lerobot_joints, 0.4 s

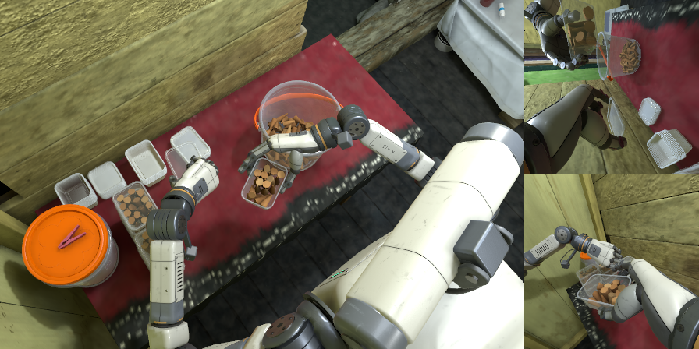R joints 9 35 -17 125 -101 62 -161, 340 -6 284, -30 72 -63, 86 49 15, 70, tips 16 10 124, 22 107 122, 3 84 126, -13 80 121, -27 83 109. L joints 19 42 -24 114 67 -55 -83, 472 106 229, 72 -10 -69, 15 99 2, 52, tips 15 -2 124, 15 -91 125, 6 -45 62, -10 -42 56, -22 -41 51. Torso joints 617. Camera 142 263 1149, 23 -29 -93, -61 -79 9
{"right_j1.pos": 8.6, "right_j2.pos": 34.6, "right_j3.pos": -17.0, "right_j4.pos": 124.6, "right_j5.pos": -101.3, "right_j6.pos": 61.9, "right_j7.pos": -160.9, "right_grip.pos": 73, "right_thumb_x.pos": 16.1, "right_thumb_y.pos": 10.3, "right_thumb_z.pos": 124.3, "right_index_x.pos": 21.9, "right_index_y.pos": 107.3, "right_index_z.pos": 122.4, "right_middle_x.pos": 3.4, "right_middle_y.pos": 83.7, "right_middle_z.pos": 126.5, "right_ring_x.pos": -12.6, "right_ring_y.pos": 79.7, "right_ring_z.pos": 121.3, "right_little_x.pos": -27.2, "right_little_y.pos": 83.1, "right_little_z.pos": 109.3, "left_j1.pos": 18.9, "left_j2.pos": 41.9, "left_j3.pos": -24.4, "left_j4.pos": 113.5, "left_j5.pos": 67.5, "left_j6.pos": -55.4, "left_j7.pos": -83.1, "left_grip.pos": 54, "left_thumb_x.pos": 14.9, "left_thumb_y.pos": -1.6, "left_thumb_z.pos": 124.3, "left_index_x.pos": 15.1, "left_index_y.pos": -91.1, "left_index_z.pos": 125.5, "left_middle_x.pos": 6.2, "left_middle_y.pos": -45.4, "left_middle_z.pos": 62.3, "left_ring_x.pos": -10.0, "left_ring_y.pos": -42.4, "left_ring_z.pos": 56.0, "left_little_x.pos": -21.8, "left_little_y.pos": -41.5, "left_little_z.pos": 50.7, "t1.pos": 616.9}

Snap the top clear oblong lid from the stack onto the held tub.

{"right_j1.pos": 8.0, "right_j2.pos": 34.5, "right_j3.pos": -16.7, "right_j4.pos": 124.6, "right_j5.pos": -100.8, "right_j6.pos": 61.3, "right_j7.pos": -161.8, "right_grip.pos": 58, "right_thumb_x.pos": 14.4, "right_thumb_y.pos": 20.3, "right_thumb_z.pos": 123.5, "right_index_x.pos": 21.9, "right_index_y.pos": 107.5, "right_index_z.pos": 122.3, "right_middle_x.pos": 3.8, "right_middle_y.pos": 78.8, "right_middle_z.pos": 126.0, "right_ring_x.pos": -12.6, "right_ring_y.pos": 75.3, "right_ring_z.pos": 120.9, "right_little_x.pos": -27.2, "right_little_y.pos": 83.6, "right_little_z.pos": 109.2, "left_j1.pos": 14.9, "left_j2.pos": 56.1, "left_j3.pos": -9.8, "left_j4.pos": 124.8, "left_j5.pos": 88.0, "left_j6.pos": -62.4, "left_j7.pos": -84.8, "left_grip.pos": 38, "left_thumb_x.pos": 15.7, "left_thumb_y.pos": -9.5, "left_thumb_z.pos": 125.3, "left_index_x.pos": 15.9, "left_index_y.pos": -82.5, "left_index_z.pos": 126.6, "left_middle_x.pos": 6.2, "left_middle_y.pos": -45.4, "left_middle_z.pos": 62.3, "left_ring_x.pos": -10.4, "left_ring_y.pos": -41.9, "left_ring_z.pos": 56.7, "left_little_x.pos": -21.4, "left_little_y.pos": -41.5, "left_little_z.pos": 50.6, "t1.pos": 616.7}
